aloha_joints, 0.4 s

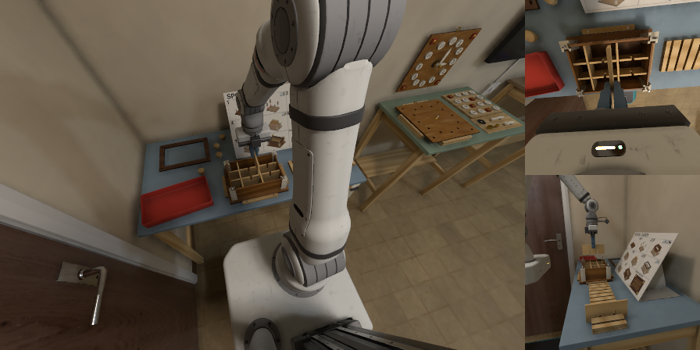R joints -6 14 126 -1 41 6, 458 39 189, 0 -1 -100, 0 -100 1, 4. Torso joints 538. Base. Camera -8 132 738, 54 -15 -83, -26 -97 0
[-0.102, 0.238, 2.194, -0.011, 0.715, 0.106, 0.04, 0.538, 0.000, 0.000, 0.000]

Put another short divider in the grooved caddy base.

[-0.159, 0.306, 2.209, -0.001, 0.633, 0.155, 0.00, 0.538, 0.000, 0.000, 0.000]
